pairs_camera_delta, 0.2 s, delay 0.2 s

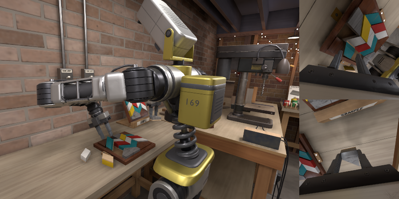R 27 111 1095, -4 98 20, 62 -13 78, 49. L -231 193 832, 38 92 13, 91 -35 -24, 42. Base. Camera 439, 4 -98 -20

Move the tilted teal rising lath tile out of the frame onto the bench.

R: position x=+0 y=+0 z=+0 grip=-5 | L: position x=+8 y=+19 z=+3 rotation rx=+0.2 ry=+0.0 rz=+0.0 | base forward=+0 left=+0 turn_left=+0.0
